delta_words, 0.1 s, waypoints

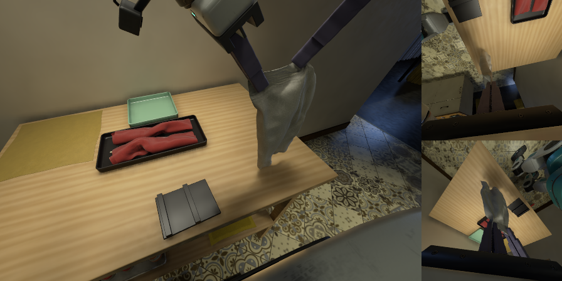R 165 105 311, -42 89 17, -51 -7 -86, 3. L 86 136 281, 58 78 22, -30 -4 95, 2. Base. Head -20 46. Camera 435, 0 72 70, 100 0 0

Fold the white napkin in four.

R right 6 down 1 near 3 tipnear 1 cw 11 tipright 1 close 2 L left 2 up 6 near 4 tipnear 1 ccw 1 tipleft 5 close 1 B500500500 E501500
